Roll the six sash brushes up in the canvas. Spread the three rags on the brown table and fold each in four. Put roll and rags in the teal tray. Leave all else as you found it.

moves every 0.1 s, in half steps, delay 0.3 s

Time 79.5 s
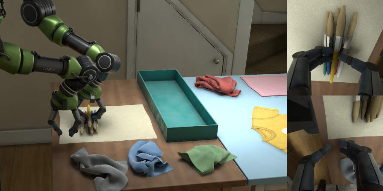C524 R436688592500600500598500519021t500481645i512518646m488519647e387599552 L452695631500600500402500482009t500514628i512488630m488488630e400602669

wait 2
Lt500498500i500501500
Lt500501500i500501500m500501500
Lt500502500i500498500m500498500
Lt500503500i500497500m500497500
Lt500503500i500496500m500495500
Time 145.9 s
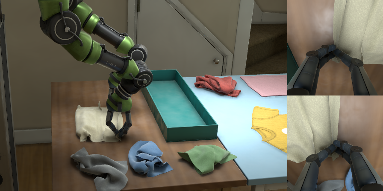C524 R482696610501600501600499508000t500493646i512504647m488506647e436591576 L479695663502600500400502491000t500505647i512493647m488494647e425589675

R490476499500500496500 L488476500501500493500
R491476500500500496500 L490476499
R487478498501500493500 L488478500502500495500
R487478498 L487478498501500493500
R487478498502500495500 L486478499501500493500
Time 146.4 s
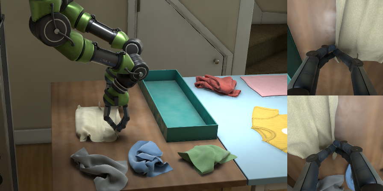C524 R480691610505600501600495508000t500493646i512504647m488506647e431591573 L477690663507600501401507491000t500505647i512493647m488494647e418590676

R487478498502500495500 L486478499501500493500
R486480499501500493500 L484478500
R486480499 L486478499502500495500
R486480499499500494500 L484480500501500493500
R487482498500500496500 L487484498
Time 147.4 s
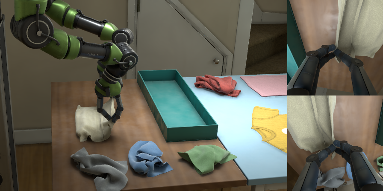C524 R475682609514599501599486508000t500493646i512504647m488506647e419591565 L472681662515599502401515491000t500505647i512493647m488494647e403591679

hold
hold
hold
hold
hold
hold
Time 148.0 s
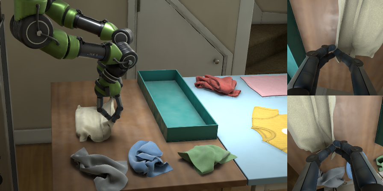C524 R475682609514599501599486508000t500493646i512504647m488506647e419591565 L472681662515599502401515491000t500505647i512493647m488494647e403591679

hold
hold
hold
hold
hold
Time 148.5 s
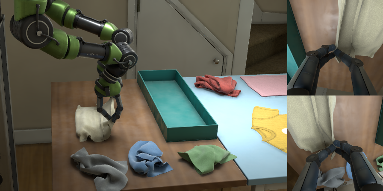C524 R475682609514599501599486508000t500493646i512504647m488506647e419591565 L472681662515599502401515491000t500505647i512493647m488494647e403591679

hold
hold
hold
hold
hold
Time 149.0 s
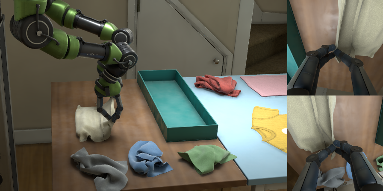C524 R475682609514599501599486508000t500493646i512504647m488506647e419591565 L472681662515599502401515491000t500505647i512493647m488494647e403591679

hold
hold
hold
hold
hold
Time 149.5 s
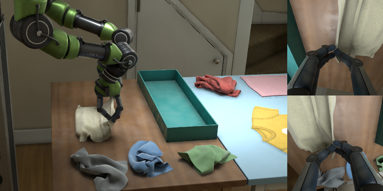C524 R475682609514599501599486508000t500493646i512504647m488506647e419591565 L472681662515599502401515491000t500505647i512493647m488494647e403591679

hold
hold
hold
hold
hold
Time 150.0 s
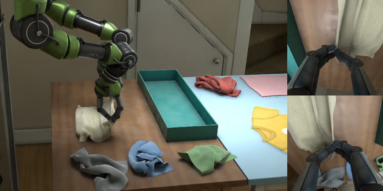C524 R475682609514599501599486508000t500493646i512504647m488506647e419591565 L472681662515599502401515491000t500505647i512493647m488494647e403591679

hold
R497496499 L496496500501500497500
R495492498501500497500 L493494499
R492488498 L491488500500500496500
R490484499502500495500 L490484499500500496500
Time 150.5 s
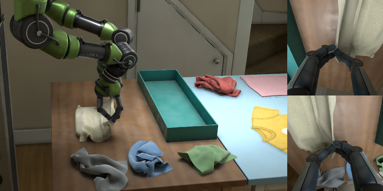C524 R475682609514599501599486508000t500493646i512504647m488506647e419591565 L472681662515599502402515491000t500505647i512493647m488494647e402591679

R490484499502500495500 L488482500501500493500
R490482499501500493500 L488484500
R490484499 L488484500502500495500
R490482499499500494500 L490484499502500495500
R490482499501500493500 L488484500501500493500
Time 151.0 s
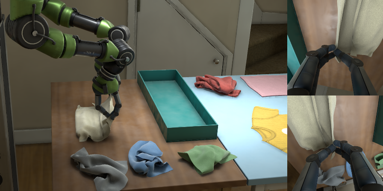C524 R473679609517599502598483508000t500493646i512504647m488506647e415591562 L470678662519598502402519491000t500505647i512493647m488494647e397591680

R490484499 L490482499
R490484499502500495500 L488482500499500494500
R490484499502500495500 L488484500500500496500
R490486499 L490486499502500495500
R493488499500500496500 L493490499
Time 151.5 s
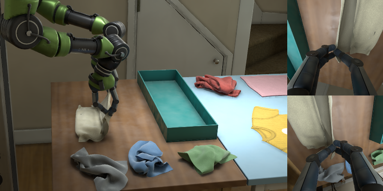C524 R472675609521598502597479508000t500493646i512504647m488506647e412590559 L468675662523597502403523491000t500505647i512493647m488494647e392590681

L496494500501500497500
hold
hold
L499498498
hold
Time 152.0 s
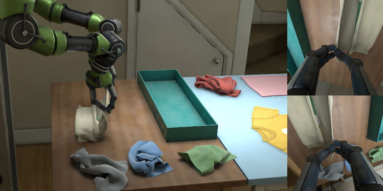C524 R471673609524597502597476508000t500493646i512504647m488506647e410589557 L467673662525597503404525491000t500505647i512493647m488494647e389590682

hold
hold
hold
hold
hold
hold
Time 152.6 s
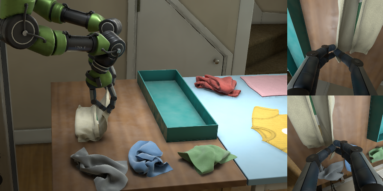C524 R471673609524597502597476508000t500493646i512504647m488506647e410589557 L467673662525597503404525491000t500505647i512493647m488494647e389590682

hold
hold
hold
hold
hold
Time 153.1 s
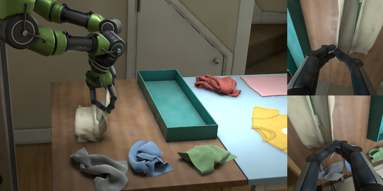C524 R471673609524597502597476508000t500493646i512504647m488506647e410589557 L467673662525597503404525491000t500505647i512493647m488494647e389590682

hold
hold
hold
hold
hold
hold
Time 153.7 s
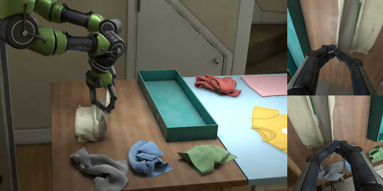C524 R471673609524597502597476508000t500493646i512504647m488506647e410589557 L467673662525597503404525491000t500505647i512493647m488494647e389590682

hold
hold
hold
hold
hold
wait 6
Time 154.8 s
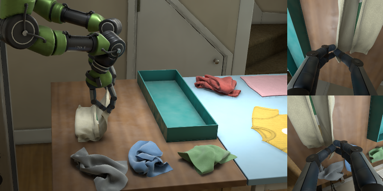C524 R471673609524597502597476508000t500493646i512504647m488506647e410589557 L467673662525597503404525491000t500505647i512493647m488494647e389590682

hold
hold
hold
hold
hold
hold
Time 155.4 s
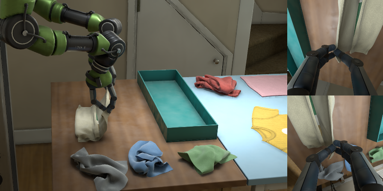C524 R471673609524597502597476508000t500493646i512504647m488506647e410589557 L467673662525597503404525491000t500505647i512493647m488494647e389590682

hold
hold
hold
hold
hold
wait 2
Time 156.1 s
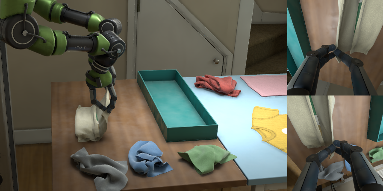C524 R471673609524597502597476508000t500493646i512504647m488506647e410589557 L467673662525597503404525491000t500505647i512493647m488494647e389590682

hold
hold
hold
hold
hold
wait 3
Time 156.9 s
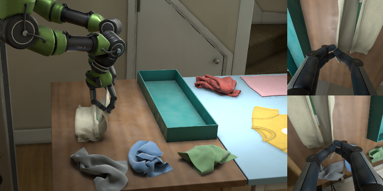C524 R471673609524597502597476508000t500493646i512504647m488506647e410589557 L467673662525597503404525491000t500505647i512493647m488494647e389590682

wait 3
R495496498 L494496501
R492494498 L488494500
R486490499501498497500 L481490499501498497500
R482486496 L476488498
R477486497501498497500 L470486496500498496500
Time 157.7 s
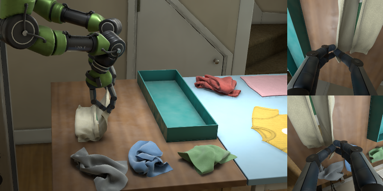C524 R470673609524597502597476508000t500493646i512504647m488506647e410589557 L466672662525597503404525491000t500505647i512493647m488494647e389590682

R477486497501498497500 L470486496
R475488496501498497500 L470490496501498497500
R477488497500496496500 L470490496501498497500
R475492496 L470492496501496497500
R475492496501498497500 L469492494
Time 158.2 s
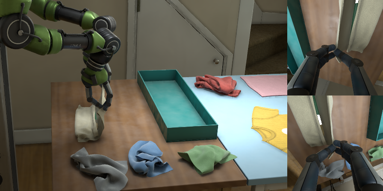C524 R466670608526597503596474509000t500493646i512504647m488506647e407588553 L461670661528596503404528490000t500505647i512493647m488494647e382588685

R475494496501498497500 L469494494499498498500
R475496496 L469496497498498497500
R475498496501498497500 L469498497500498496500
R475498496501496497500 L469498497501496497500
R475500496 L468500495
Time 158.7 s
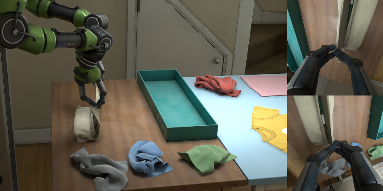C524 R461668608528596504595472511000t500493646i512504647m488506647e404586547 L454668660529596504405529488000t500505647i512493647m488494647e376586689

R475500496 L469502494499498498500
R475504496500498500500 L469504494499498498500
R475504496499496498500 L470506496
R475506496 L470506496501498497500
R476506495502498499500 L470508496
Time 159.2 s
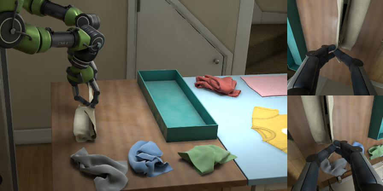C524 R455668607530595504594470513000t500493646i512504647m488506647e404585542 L448668659531595505406531486000t500505647i512493647m488494647e372584694

R479506496502498499500 L475506496500498500500
R485506497 L480506497
R490504499500498500500 L490504499500498500500
hold
hold
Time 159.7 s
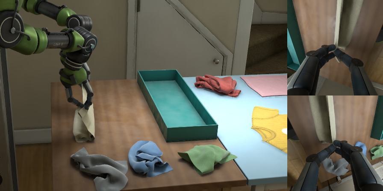C524 R450669606531595505594469515000t500493646i512504647m488506647e404583538 L441670658532595506407532485000t500505647i512493647m488494647e370582698

hold
hold
hold
hold
hold
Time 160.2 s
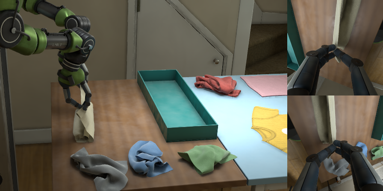C524 R449670606531595505594469515000t500493646i512504647m488506647e405583537 L441670658532595506407532484000t500505647i512493647m488494647e370582699

hold
hold
hold
hold
hold
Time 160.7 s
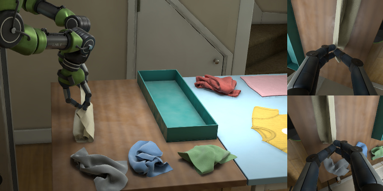C524 R449670606531595505594469515000t500493646i512504647m488506647e405583537 L441670658532595506407532484000t500505647i512493647m488494647e370582699

hold
hold
hold
hold
hold
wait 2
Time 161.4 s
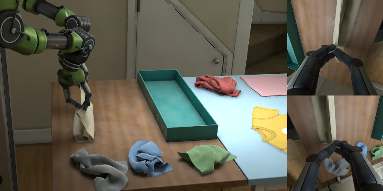C524 R449670606531595505594469515000t500493646i512504647m488506647e405583537 L441670658532595506407532484000t500505647i512493647m488494647e370582699

hold
hold
hold
hold
hold
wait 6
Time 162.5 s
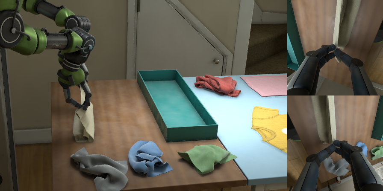C524 R449670606531595505594469515000t500493646i512504647m488506647e405583537 L441670658532595506407532484000t500505647i512493647m488494647e370582699

hold
hold
hold
hold
hold
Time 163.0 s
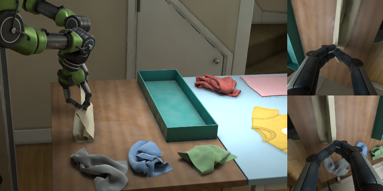C524 R449670606531595505594469515000t500493646i512504647m488506647e405583537 L441670658532595506407532484000t500505647i512493647m488494647e370582699

hold
hold
hold
hold
hold
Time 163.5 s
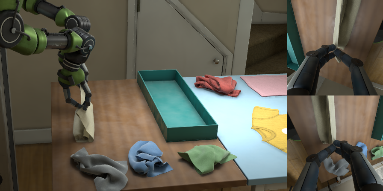C524 R449670606531595505594469515000t500493646i512504647m488506647e405583537 L441670658532595506407532484000t500505647i512493647m488494647e370582699

hold
hold
hold
hold
hold
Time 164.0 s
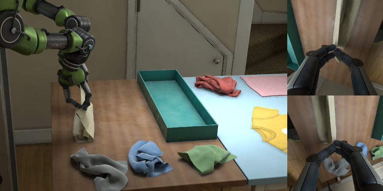C524 R449670606531595505594469515000t500493646i512504647m488506647e405583537 L441670658532595506407532484000t500505647i512493647m488494647e370582699

hold
hold
hold
hold
hold
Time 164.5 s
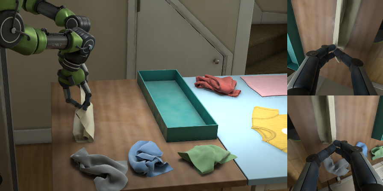C524 R449670606531595505594469515000t500493646i512504647m488506647e405583537 L441670658532595506407532484000t500505647i512493647m488494647e370582699

hold
hold
hold
hold
hold
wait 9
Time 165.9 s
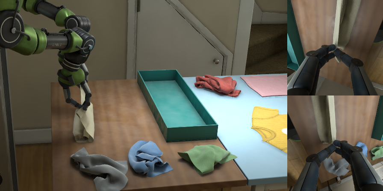C524 R449670606531595505594469515000t500493646i512504647m488506647e405583537 L441670658532595506407532484000t500505647i512493647m488494647e370582699

hold
hold
hold
hold
hold
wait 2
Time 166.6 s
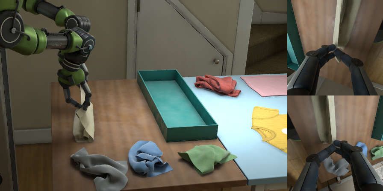C524 R449670606531595505594469515000t500493646i512504647m488506647e405583537 L441670658532595506407532484000t500505647i512493647m488494647e370582699

hold
hold
hold
hold
hold
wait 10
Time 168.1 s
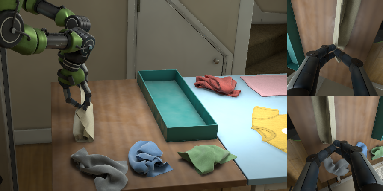C524 R449670606531595505594469515000t500493646i512504647m488506647e405583537 L441670658532595506407532484000t500505647i512493647m488494647e370582699

hold
hold
hold
hold
hold
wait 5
